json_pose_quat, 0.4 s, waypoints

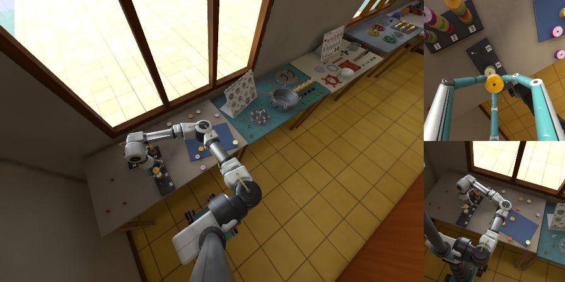R 468 115 181, -1 0 -100, -88 -47 1, 38, tips 0 -26 198, 22 13 199, -21 12 199. Base. Camera 36 -40 1094, 40 -27 -88, -55 -83 0
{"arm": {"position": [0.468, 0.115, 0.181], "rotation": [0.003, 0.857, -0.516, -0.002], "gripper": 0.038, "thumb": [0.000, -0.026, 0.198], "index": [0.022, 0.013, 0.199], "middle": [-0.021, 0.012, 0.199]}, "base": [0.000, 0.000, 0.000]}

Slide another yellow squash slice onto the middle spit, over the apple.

{"arm": {"position": [0.475, 0.126, 0.173], "rotation": [0.000, 0.857, -0.516, -0.001], "gripper": 0.023, "thumb": [0.000, -0.017, 0.196], "index": [0.010, 0.005, 0.195], "middle": [-0.009, 0.005, 0.196]}}
